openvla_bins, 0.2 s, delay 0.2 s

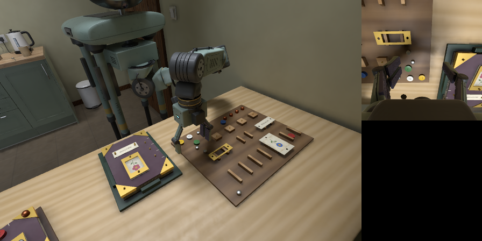R 37 70 582, 9 80 59, -83 39 -41, 96. Base. Camera 1324, -10 -81 -58

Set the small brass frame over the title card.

147 131 128 128 128 128 203 128 128 128
